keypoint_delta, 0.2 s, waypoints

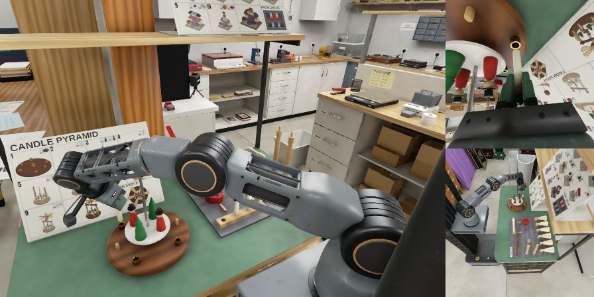R -297 495 589, 22 86 45, -89 0 45, 13. Base. Camera 622, 1 47 88, 100 -2 0

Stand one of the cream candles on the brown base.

R500506500496500502505500498 B500500500
